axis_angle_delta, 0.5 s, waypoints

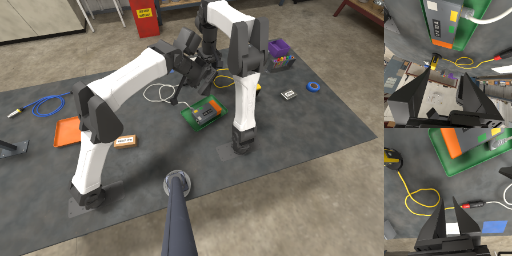R 396 -302 922, -6 -3 -100, -4 100 -3, 21. L 308 -216 943, 5 -69 -72, 97 19 -12, 75. Camera -99 -22 1427, 45 -16 -88, -34 -94 0

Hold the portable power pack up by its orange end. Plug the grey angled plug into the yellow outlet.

right position: 0.0 0.0 0.0
left position: -0.2 0.1 -0.5; rotation: 0.28 0.82 -0.50 0.7
